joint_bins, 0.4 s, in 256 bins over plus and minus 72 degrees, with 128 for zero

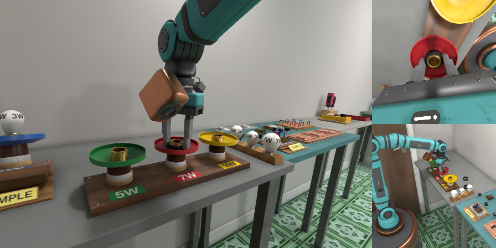R joints -4 -2 115 0 67 -122, 611 34 839, 0 0 -100, -81 -58 0, 44. Camera 226 237 978, 84 -50 -21, -50 -87 5

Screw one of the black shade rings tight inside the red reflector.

128 128 128 128 128 129 135
